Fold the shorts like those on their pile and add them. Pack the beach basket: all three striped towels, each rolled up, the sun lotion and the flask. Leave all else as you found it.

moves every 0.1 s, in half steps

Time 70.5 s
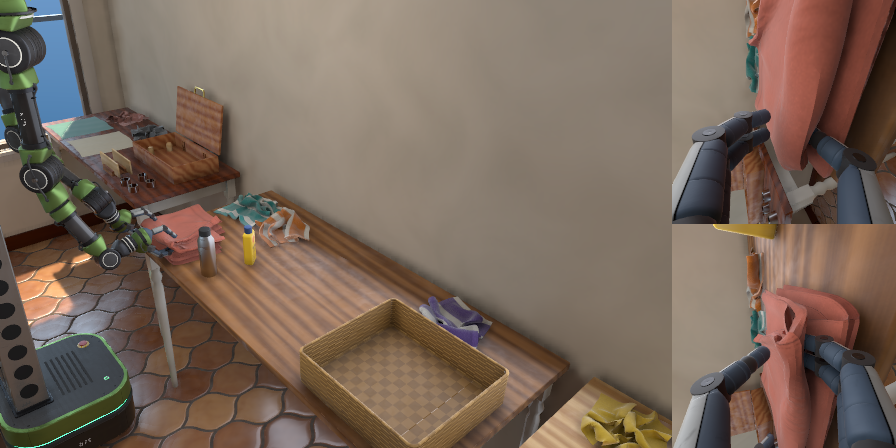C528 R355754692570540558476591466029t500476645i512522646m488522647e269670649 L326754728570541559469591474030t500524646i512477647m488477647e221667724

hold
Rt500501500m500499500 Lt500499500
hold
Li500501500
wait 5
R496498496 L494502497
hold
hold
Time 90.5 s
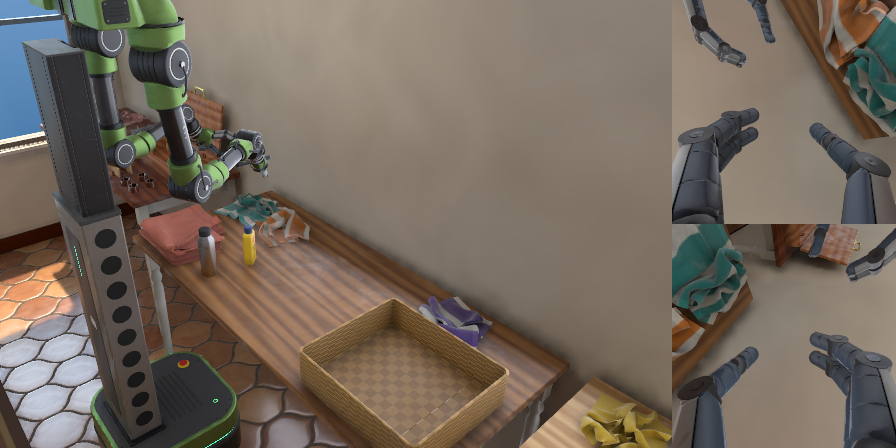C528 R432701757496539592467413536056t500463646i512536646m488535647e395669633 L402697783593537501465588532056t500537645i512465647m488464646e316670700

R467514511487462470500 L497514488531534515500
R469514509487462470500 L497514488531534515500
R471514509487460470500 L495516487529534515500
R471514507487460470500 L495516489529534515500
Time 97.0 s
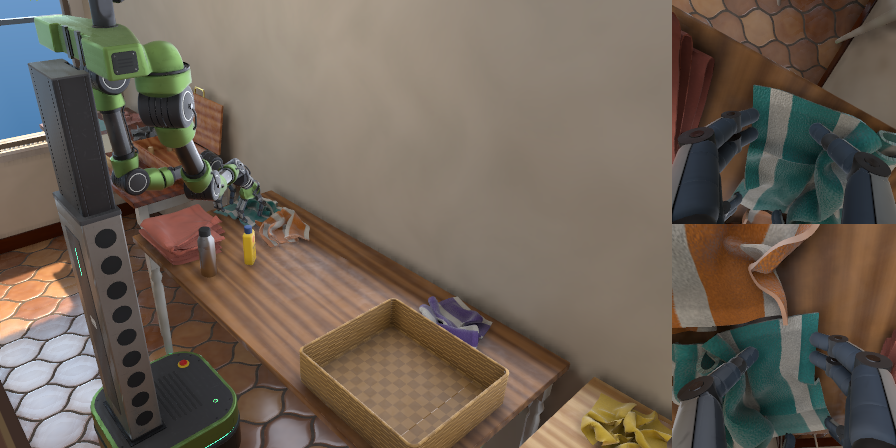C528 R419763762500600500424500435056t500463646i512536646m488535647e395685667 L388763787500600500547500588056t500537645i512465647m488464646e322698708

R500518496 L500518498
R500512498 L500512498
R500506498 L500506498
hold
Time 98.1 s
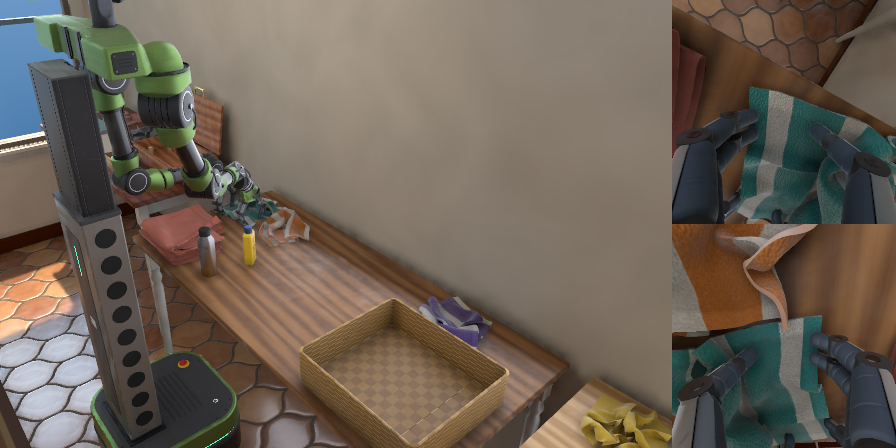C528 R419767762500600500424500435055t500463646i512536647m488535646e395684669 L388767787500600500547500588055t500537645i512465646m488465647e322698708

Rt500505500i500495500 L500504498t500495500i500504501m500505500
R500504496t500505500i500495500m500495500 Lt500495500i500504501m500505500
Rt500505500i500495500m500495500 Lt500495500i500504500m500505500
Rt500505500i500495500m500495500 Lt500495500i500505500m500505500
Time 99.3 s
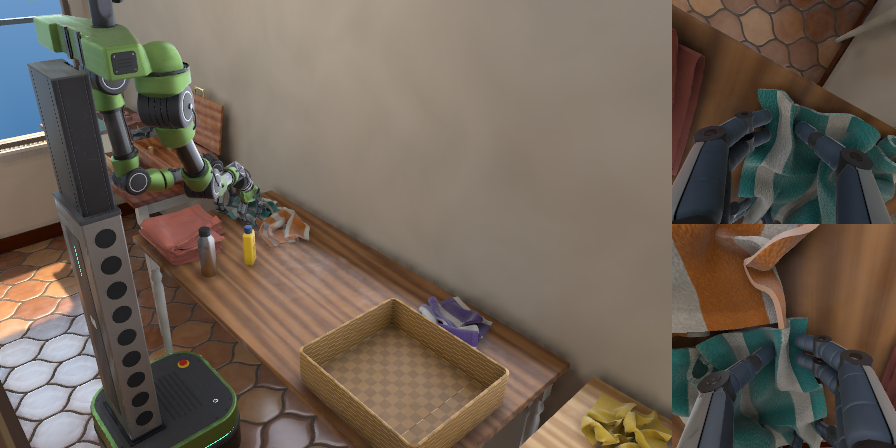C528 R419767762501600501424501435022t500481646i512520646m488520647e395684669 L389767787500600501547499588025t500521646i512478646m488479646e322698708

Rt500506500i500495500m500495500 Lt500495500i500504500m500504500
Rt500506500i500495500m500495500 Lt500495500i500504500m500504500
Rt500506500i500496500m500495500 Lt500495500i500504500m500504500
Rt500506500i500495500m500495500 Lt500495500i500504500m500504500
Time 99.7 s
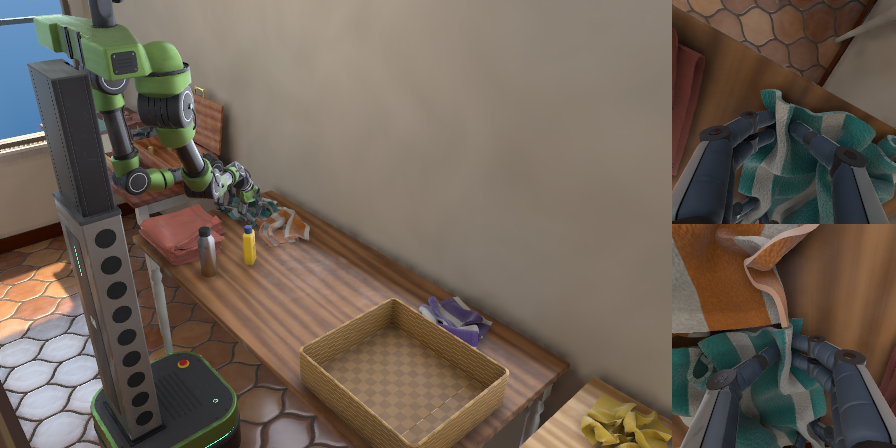C528 R419767762501600501424501435010t500488646i512515646m488514647e395684669 L389767787500600501547499588015t500515645i512483646m488483646e322698708

Rt500506500i500495500m500495500 Lt500495500i500504500m500504500
Rt500506500i500495500m500495500 Lt500495500i500504500m500504500
Rt500501500i500495500m500494500 Lt500495500i500504500m500504500
R498504496i500494499m500493499 Lt500495500i500504500m500504500
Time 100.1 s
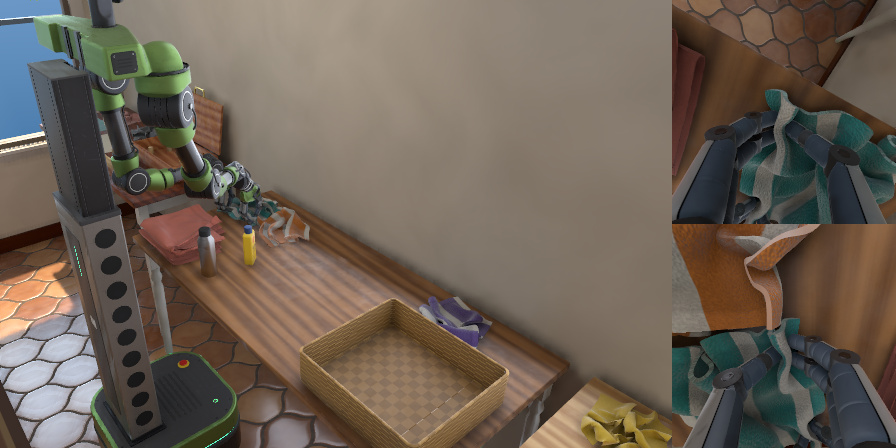C528 R419767762501600501424501435003t500492647i512512647m488511648e395684668 L389767787500600501547499588005t500510646i512487646m488488646e322698708

Ri500493499m500497499 Lt500494500i500505500m500504500
Ri500493499 Lt500499499i500505500m500505500
R500502498t500502499i500493499 L496502498t500500499i500506500
R494496497t500509496i500494497m500492497 L494496497i500507499m500506500
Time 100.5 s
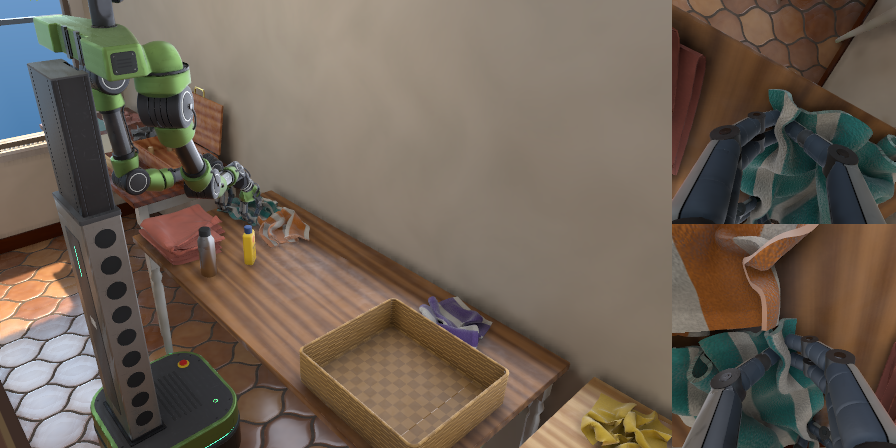C528 R419767762500600501424501435003t500490647i512509648m488511647e395684668 L388767787500600501547499588003t500510646i512489647m488490647e322698708

R490486497t500518491i500487493m500485494 L490484499i500507499m500506499
R482470498500498500500t500526485i500481490m500479490 L486470499i500507499m500507499
R480454498500496500500t500526485i500480490m500479490 L482456500i500507499m500507499
R485444494500494500500 L482446500i500508499m500507499
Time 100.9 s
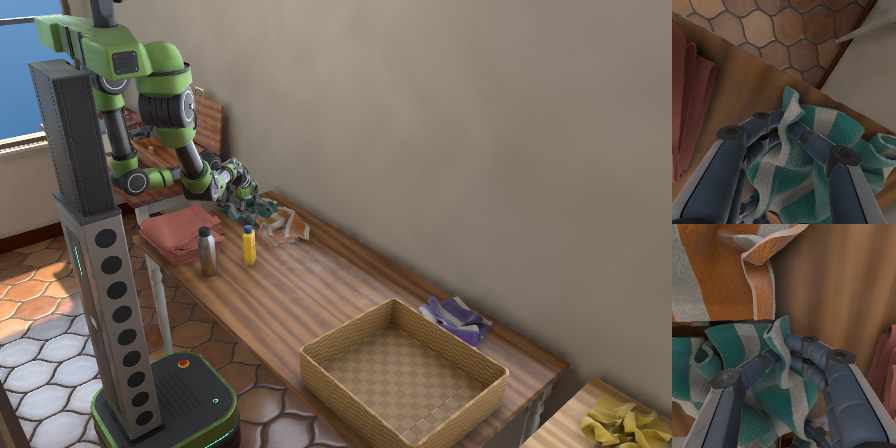C528 R416762762500600500424501434000t500491646i512509647m488509647e394685667 L386762787500600500547500588002t500513647i512494648m488493648e321698707

R491442491500492500500 L480442502t500492496i500506497m500506497
R497442492500490500500 L482442502t500481491i500513493m500513493
R499444492500490500500 L483442504t500473486i500519489m500519490
R503442492500490500500 L485442504t500472485i500521489m500521489
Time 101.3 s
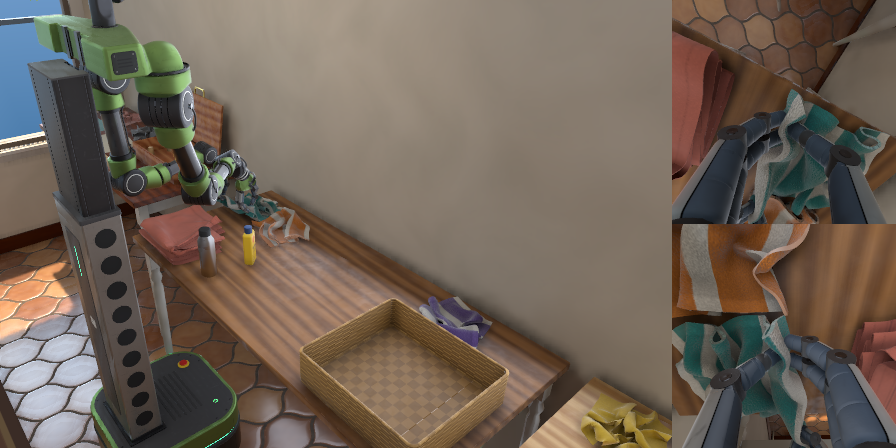C528 R416753761501600500428501431000t500491646i512509647m488509647e393687663 L383753788500600500547500588000t500511646i512495647m488495647e320698706

R503442490500490500500 L490442503
R505442488500490500500 L492442501500502500500
R507444487500492500500 L498442498
R511442487500492500500 L500442496500504500500
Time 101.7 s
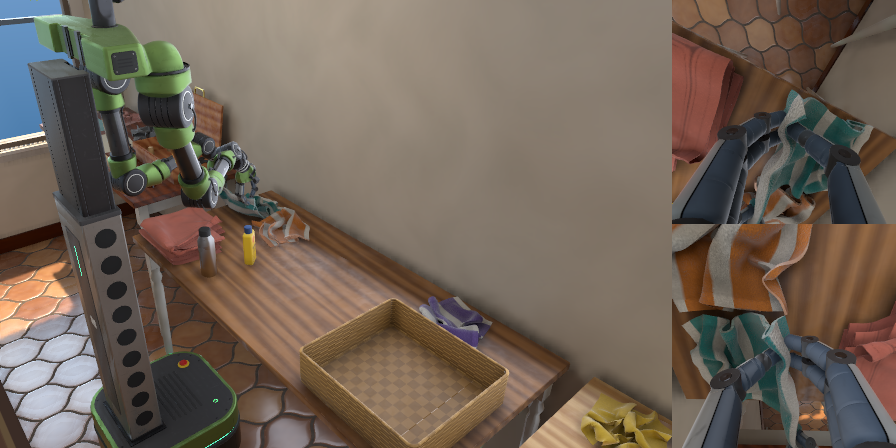C528 R417744759501600500432501427000t500491646i512509647m488509647e394689661 L382744789500600500548499588000t500511646i512495647m488495647e320698706

R516444486500492500500 L505442494
R518444484500492500500 L505444490500504502500
R520448482500494500500 L507446489
R518454482500494500500 L505454488500504500500
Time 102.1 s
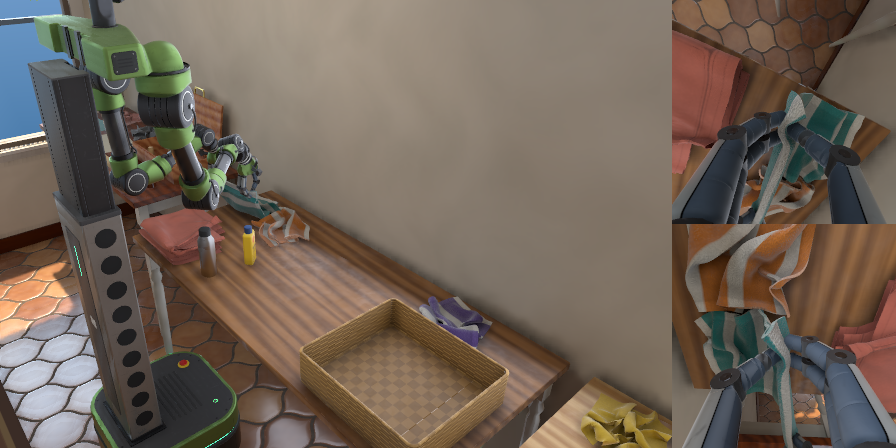C528 R419735757500600501435501424000t500491646i512509647m488509647e394689659 L383735787500600500549500587000t500511646i512495647m488495647e321698707

R516464484 L505464490
hold
L500490496
hold
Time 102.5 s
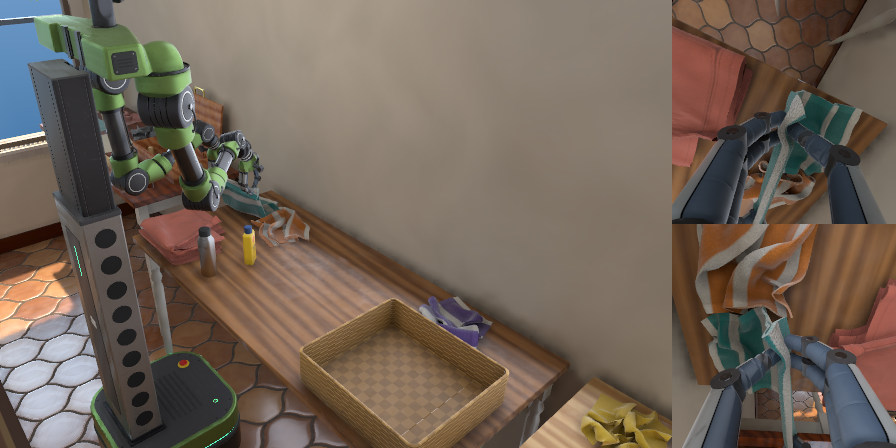C528 R421731756500600501436501423000t500491646i512509647m488509647e395690658 L384731787500600500550500586000t500511646i512495647m488495647e321698707

hold
hold
R502498496
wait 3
L498498500
R502492496e502490502 L498490500e502492502
R502478496e502476502 L498478500e502478502
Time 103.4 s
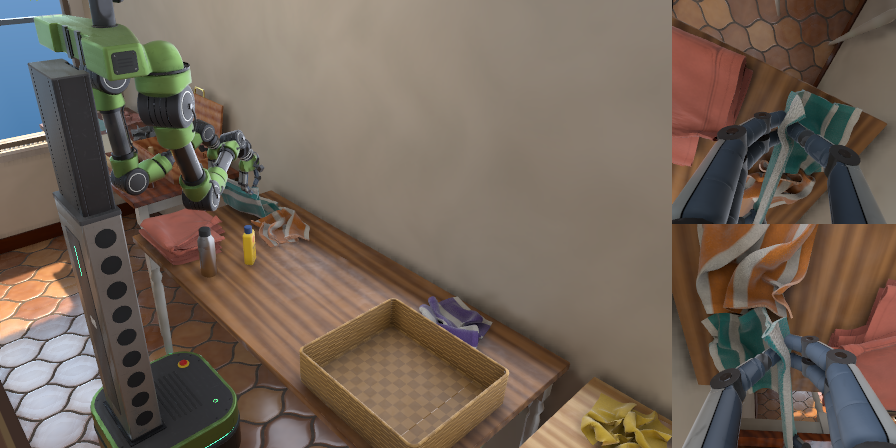C528 R421731756500600500436500423000t500491646i512509647m488509647e395690658 L384731787500600500550500586000t500511646i512495647m488495647e321698707

R502460496e502460502 L498460500e502460502
R500444496e502448502 L498444498e504450502
R500432496e502444504 L498432498e504444504
R500434496e502442504 L498434498e504444504
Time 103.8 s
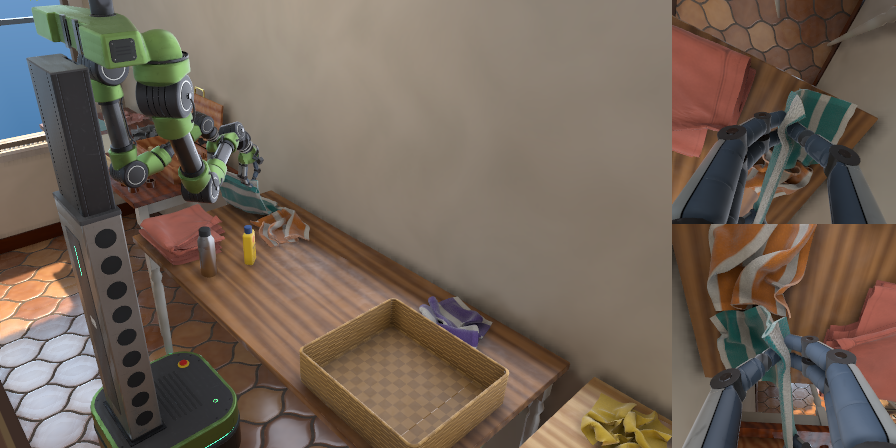C528 R421722756500600501436501423000t500491646i512509647m488509647e395683658 L384722786500600500550500586000t500511646i512495647m488495647e321691708

R502438496e502442504 L498438500e504444504
R502444496e502444502 L498444500e502444502
R502444496e502444502 L498444500e502444502
R500444496e502444502 L498444500e502444502
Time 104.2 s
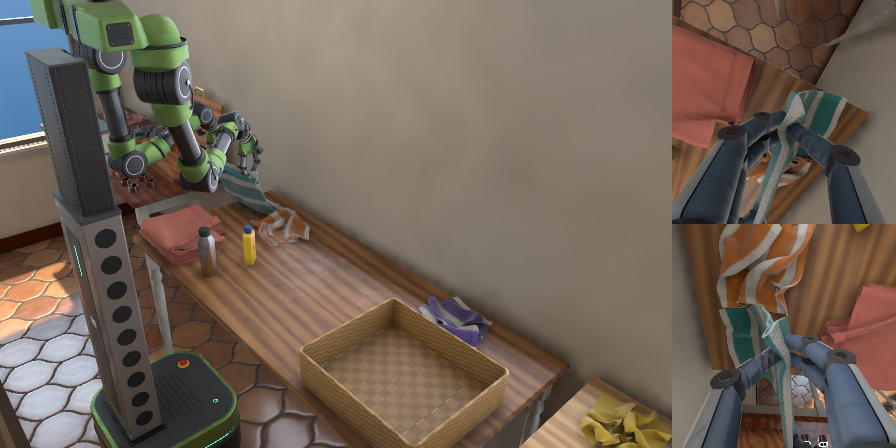C528 R421713756500600500436500423000t500491646i512509647m488509647e395673658 L384713787500600500550500586000t500511646i512495647m488495647e321682708

R500446496e502444502 L498444500e502444502
R500446496e502444502 L498446500e502444502
R502454496e502444500 L498452498e500444500
R502466496e500452500 L498466498e500454500
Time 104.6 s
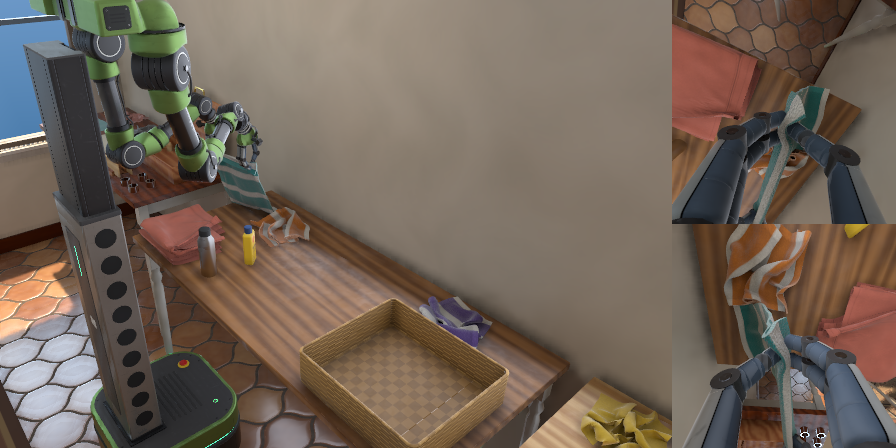C528 R421704756500600500436500423000t500491646i512509647m488509647e395664658 L384705787500600500550500586000t500511646i512495647m488495647e321673708

hold
hold
hold
hold
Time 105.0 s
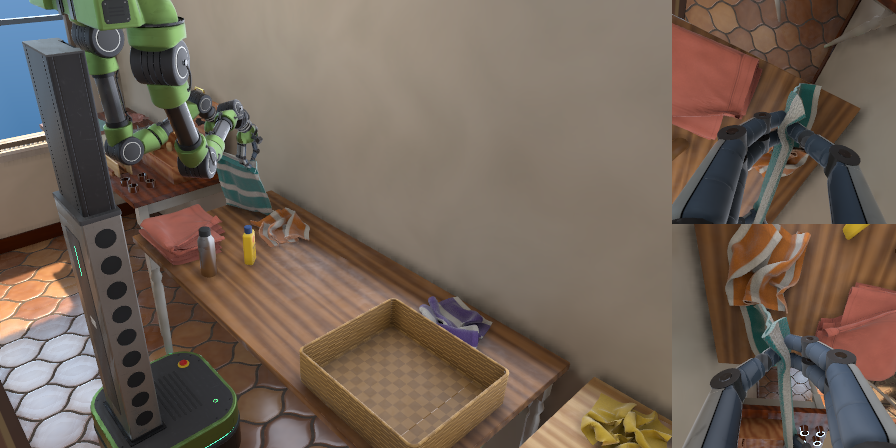C528 R421703756500600500436500423000t500491646i512509647m488509647e395661658 L384703786500600500550500586000t500511646i512495647m488495647e321669707

hold
R500498496
hold
hold
hold
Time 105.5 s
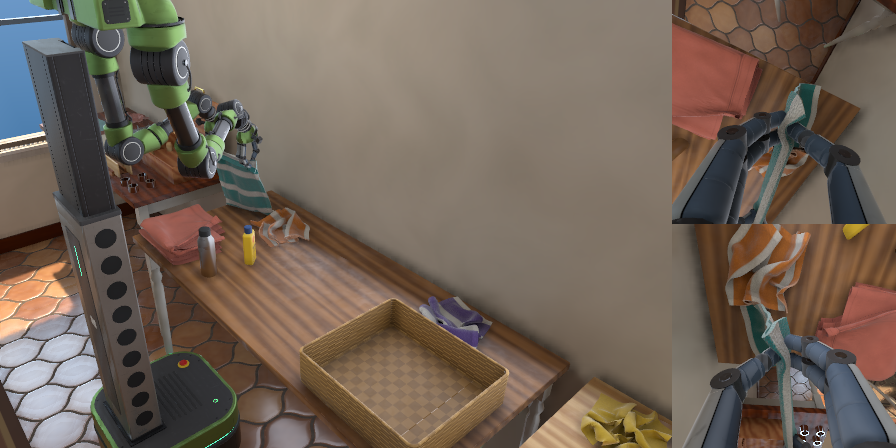C528 R421702756500600500436500423000t500491646i512509647m488509647e395661658 L384702786500600500550500586000t500511646i512495647m488495647e321669707

R504484496500500498500 L498484500
R506468497502500496500 L502468498504502496500
R513444493505500492500 L506442497507502495500
R517426490507500491500 L513426491509504491500
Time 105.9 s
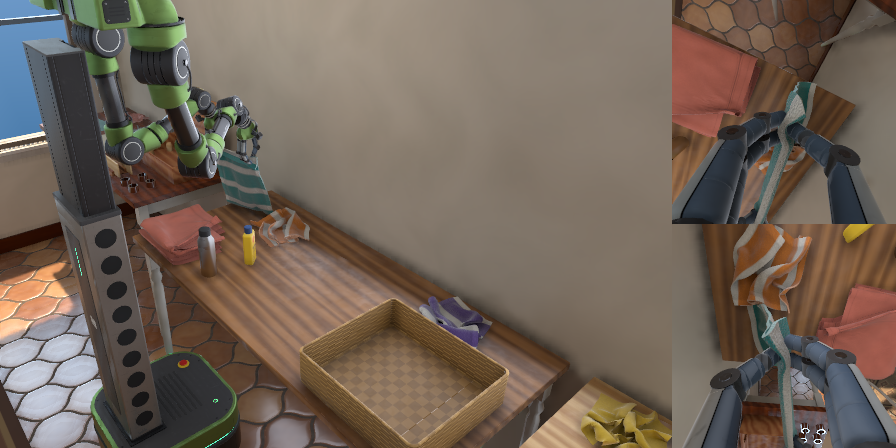C528 R422697756502600502436503423000t500491646i512509647m488509647e395661658 L385697786502600502551497586000t500511646i512495647m488495647e321669708

R522416484509500489500 L517416488509504491500
R524414478509500489500 L520414484509506491500
R525418474507500489500 L522418482509506491500
R525422470507500489500 L524422478509506491500
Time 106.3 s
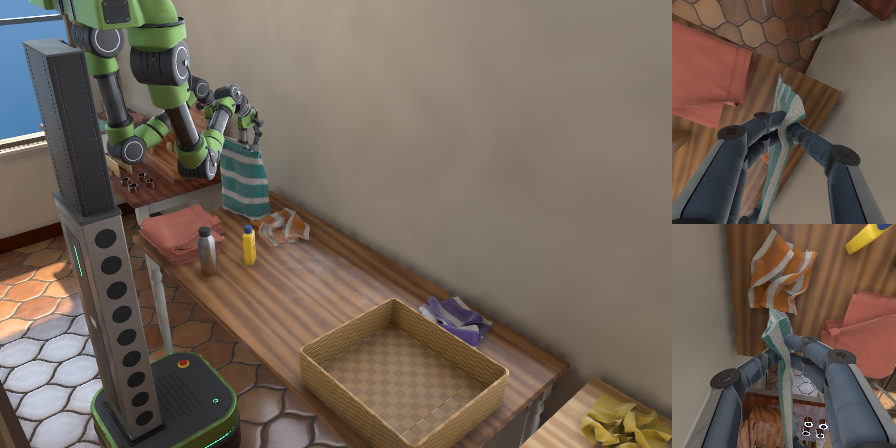C528 R425684754508599507437511423000t500491646i512509647m488508647e395661657 L389684784508599507553490584000t500511646i512495647m488495647e322669709

R528426467507502491500 L527426475509506491500
R530428461507504491500 L529428471509508493500
R535430455507506493500 L536430464509510493500
R538432448507506493500 L541432458509512495500
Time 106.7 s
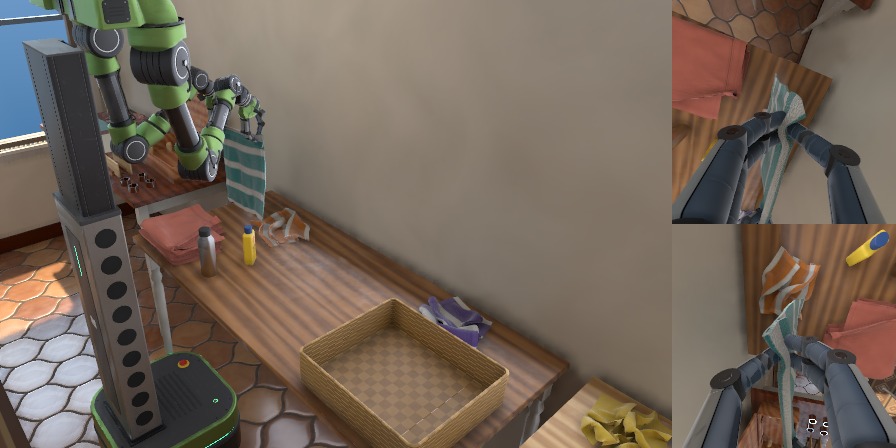C528 R430672748513599511436517425000t500491646i512509647m488508647e396662655 L394672780513599511557484581000t500511646i512495647m488495647e325669710

R542436442507508493500 L545434453509512495500
R545440438507508493500 L548438449509512495500
R547446437507508493500 L550444447507512493500
R547452435505506492500 L552452445507512495500
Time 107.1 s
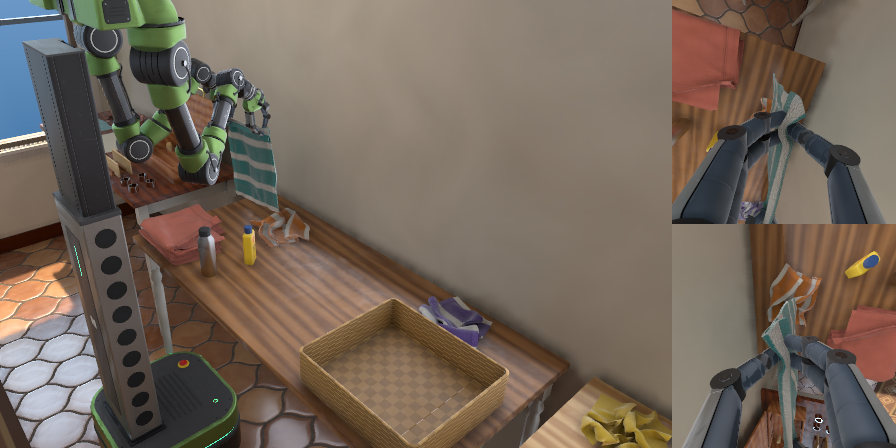C528 R437663739517598515434522428000t500491646i512509647m488508647e397663652 L402663772517598514561478576000t500511646i512495647m488495647e329669712

R547458435505508494500 L554460445506514497500
R549464433504510496500 L556464446506514499500
R549470433504510498500 L558468446506516499500
R552472431502510500500 L560470446504516500500
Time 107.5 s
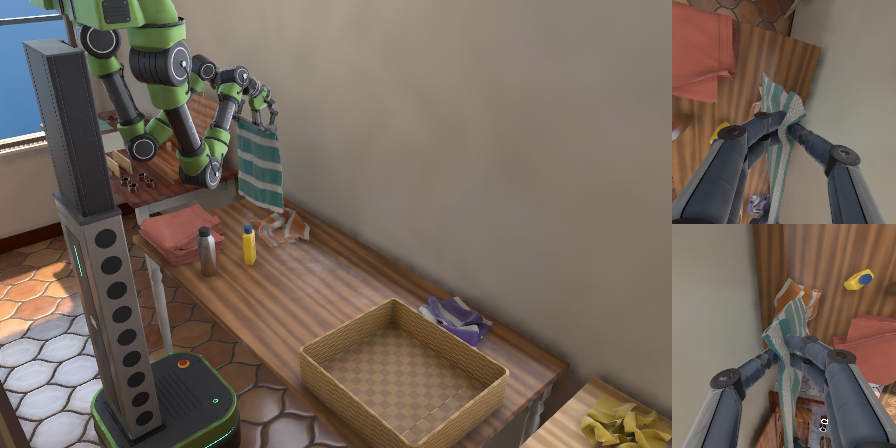C528 R445657729519597516431525432000t500491646i512508647m488508647e399665648 L411657763519597516567475570000t500511646i512495647m488495647e334668713

R552476429502510500500 L562474444504516500500
R552478427502512500500 L562478444504516500500
R545486434502510500500 L554486449504512500500
R538488448502508498500 L542490460504510500500
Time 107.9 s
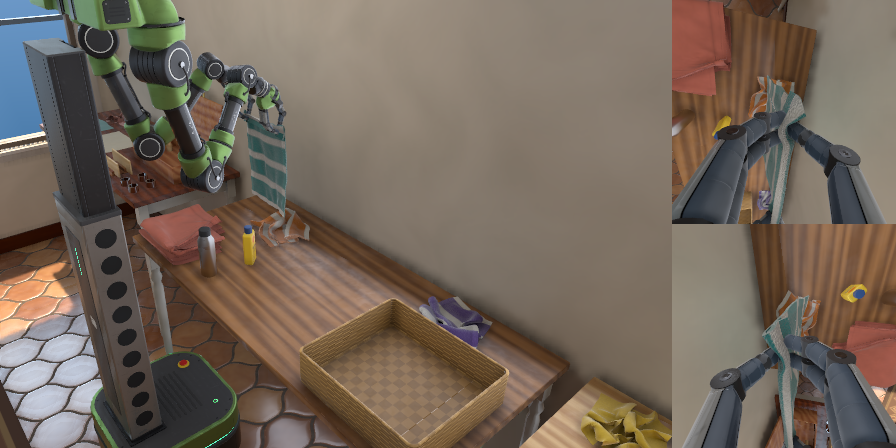C528 R453654718519597517427525436000t500491646i512508647m488508647e401665644 L421654755520597517573474564000t500511646i512495647m488495647e341666713

R524494466 L525494474
hold
hold
hold
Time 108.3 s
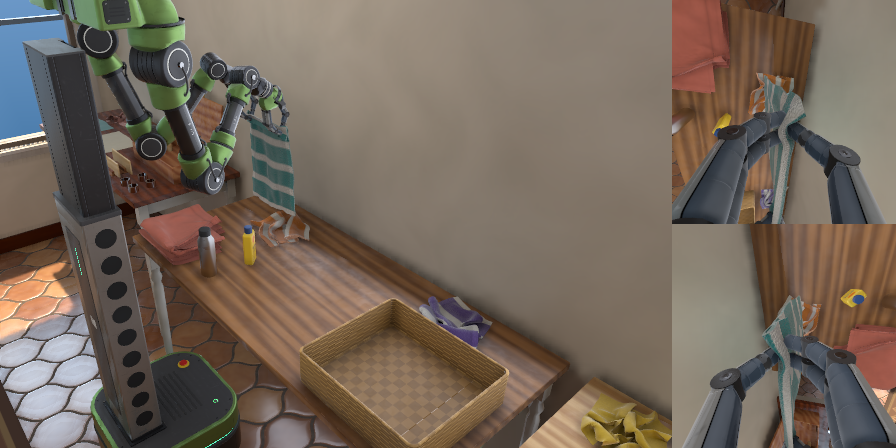C528 R455654715520597517427526437000t500491646i512508647m488508647e401666642 L424653752520597517574474562000t500511646i512495647m488495647e343666712

L498500502
R500498496500502500500
hold
hold
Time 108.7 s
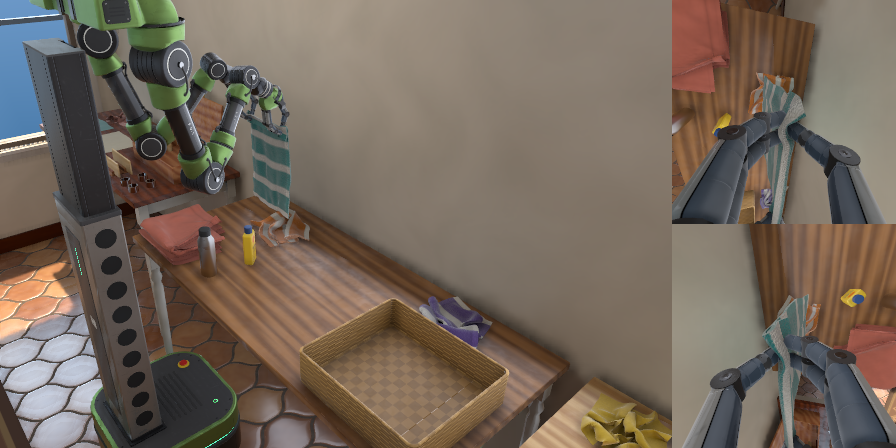C528 R455654715520597517426526438000t500491646i512508647m488508647e402666642 L424654752520597517574474562000t500511646i512495647m488495647e343666712

hold
hold
hold
hold
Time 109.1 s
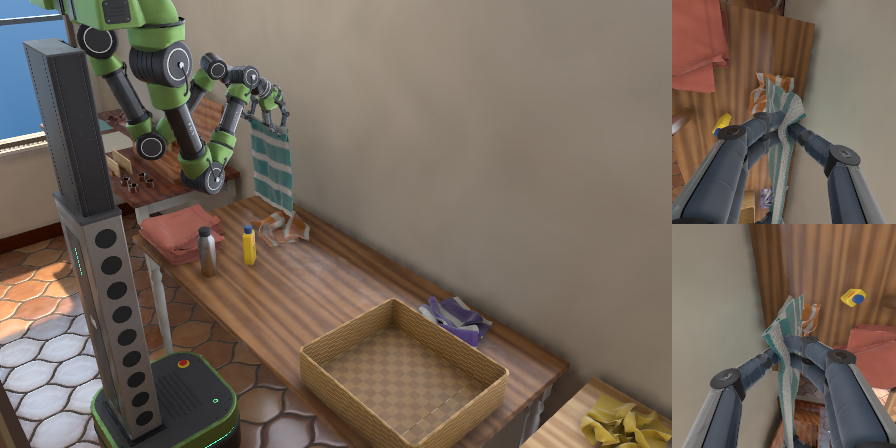C528 R455654715520597517426526438000t500491646i512508647m488508647e402666642 L424654752520597517574474562000t500511646i512495647m488495647e343666712

hold
hold
hold
hold
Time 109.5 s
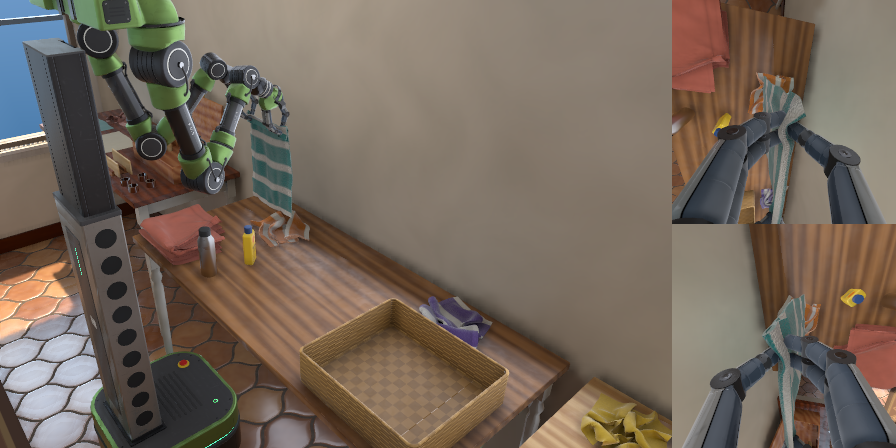C528 R455654715520597517426526438000t500491646i512508647m488508647e402666642 L424654752520597517574474562000t500511646i512495647m488495647e343666712

hold
hold
hold
hold
